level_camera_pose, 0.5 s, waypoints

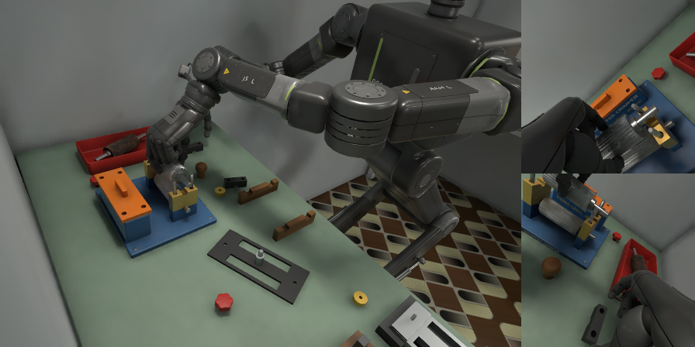R -122 494 798, 5 100 -6, -80 0 -60, 48, tips 15 4 124, 15 90 125, 6 44 74, -10 40 66, -21 39 60. L -137 432 569, 6 100 -7, 80 -1 60, 20, tips 16 -23 124, 14 -70 125, 6 -45 63, -10 -43 56, -22 -42 51. Base. Camera 544, 9 60 80, 99 -14 0
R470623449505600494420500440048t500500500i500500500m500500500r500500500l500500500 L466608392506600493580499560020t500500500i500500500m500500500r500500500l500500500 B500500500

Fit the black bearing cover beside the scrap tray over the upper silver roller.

R469631450505600494420500440048 L466612392512598485582499557004t500472491i505528490l501500500
